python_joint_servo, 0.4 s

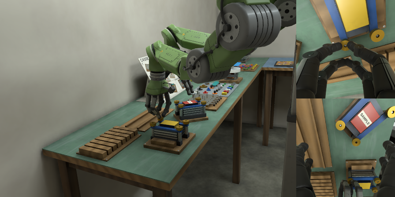R joints 0 -40 81 62 132 131 -48, 415 -197 151, 0 0 -100, -100 0 0, 126, tips 18 -80 143, 18 80 143, -18 80 143, -18 -80 143. L joints -35 -23 65 57 37 -115 -38, 413 -25 99, 8 -3 -100, 35 94 0, 8, tips 22 10 145, 18 -15 146, -18 -5 145, -18 4 145. Torso joints 810. Base. Camera -89 858 464, 50 -82 -28, -86 -50 -7
right.servo_j([-0.002, -0.692, 1.417, 1.086, 2.309, 2.284, -0.832])
right.gripper.move(0.126)
right.move_thumb(0.018, -0.080, 0.143)
right.move_index(0.018, 0.080, 0.143)
right.move_middle(-0.018, 0.080, 0.143)
right.move_ring(-0.018, -0.080, 0.143)
left.servo_j([-0.605, -0.405, 1.134, 0.991, 0.639, -2.003, -0.660])
left.gripper.move(0.008)
left.move_thumb(0.022, 0.010, 0.145)
left.move_index(0.018, -0.015, 0.146)
left.move_middle(-0.018, -0.005, 0.145)
left.move_ring(-0.018, 0.004, 0.145)
torso.move(0.810)
base.move(0.000, 0.000, 0.000)

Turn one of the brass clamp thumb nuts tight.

right.servo_j([0.000, -0.688, 1.417, 1.081, 2.309, 2.286, -0.835])
right.move_index(0.018, 0.080, 0.144)
right.move_middle(-0.018, 0.079, 0.144)
right.move_ring(-0.018, -0.079, 0.144)
left.servo_j([-0.597, -0.391, 1.087, 1.020, 0.664, -1.986, -0.969])
left.gripper.move(0.000)
left.move_thumb(0.018, -0.016, 0.131)
left.move_index(0.018, 0.023, 0.123)
left.move_middle(-0.018, 0.029, 0.121)
left.move_ring(-0.018, -0.031, 0.120)
